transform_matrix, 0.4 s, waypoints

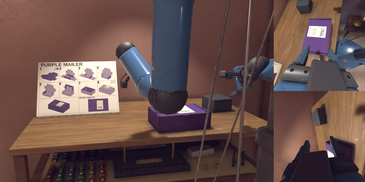R 393 -206 186, 87 -19 -46, -47 1 -88, 70. L 431 115 174, 20 -64 -74, -96 2 -28, 66. Base. Camera -471 451 380, 94 -26 -21, -26 -96 0
right matrix: -0.173 -0.468 0.867 0.393 -0.982 0.009 -0.191 -0.206 0.082 -0.884 -0.461 0.186; gripper: 0.070
left matrix: -0.195 -0.960 0.203 0.431 -0.766 0.019 -0.643 0.115 0.613 -0.281 -0.739 0.174; gripper: 0.066
base: 0.000 0.000 0.000

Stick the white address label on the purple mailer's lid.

right matrix: -0.174 -0.469 0.866 0.392 -0.982 0.014 -0.189 -0.206 0.076 -0.883 -0.463 0.186
left matrix: -0.272 -0.918 0.290 0.418 -0.763 0.022 -0.646 0.178 0.587 -0.397 -0.706 0.200; gripper: 0.070
